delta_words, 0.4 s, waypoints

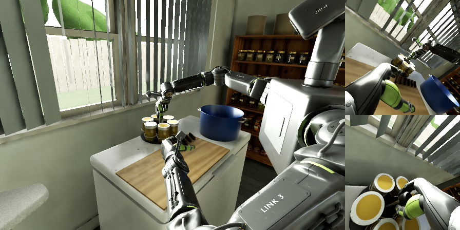R -62 399 1068, 0 100 0, -29 0 96, 21, tips 15 28 124, 24 63 126, 6 66 125, -10 40 66, -22 39 60. L 51 367 681, 57 20 80, 81 1 -58, 89, tips 15 6 124, 21 -97 127, 4 -100 125, -12 -100 121, -27 -96 106. Base. Camera 527, 1 34 94, 100 -4 0

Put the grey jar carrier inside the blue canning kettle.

R right 0 close 12t500506500i500496500m500494500r500500501l500500500 L right 0 open 1t500501500i500496498m500499500r500499500l499497498 B500500500
